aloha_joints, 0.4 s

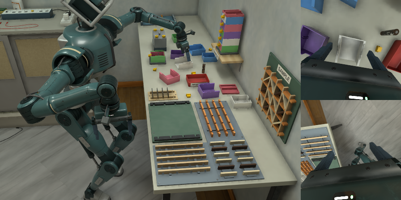R joints 108 90 -86 104 -85 111 -101, 343 -488 246, 0 0 -100, -90 -43 -1, 110. L joints 78 82 -88 92 79 -69 41, 456 526 77, 24 12 -97, 47 -88 1, 108. Torso joints 363. Base. Camera 684 -1199 960, -22 78 -59, 97 26 -1
[1.369, 1.429, -1.530, 1.599, 1.372, -1.201, 0.709, 0.98, 1.886, 1.577, -1.507, 1.810, -1.476, 1.933, -1.761, 1.00, 0.363, 0.000, 0.000, 0.000]

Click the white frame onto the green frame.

[1.304, 1.403, -1.557, 1.574, 1.346, -1.120, 0.731, 0.98, 1.886, 1.577, -1.507, 1.811, -1.476, 1.933, -1.761, 1.00, 0.363, 0.000, 0.000, 0.000]
